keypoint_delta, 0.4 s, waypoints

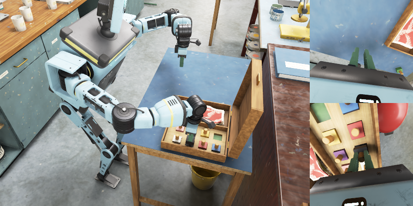R 175 931 777, -1 100 0, -30 0 -95, 17. L 158 819 1243, 0 100 0, -16 0 -99, 16. Base. Camera 996, 0 67 74, 100 0 0

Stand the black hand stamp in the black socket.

R499505499498500494501500505 L500500500
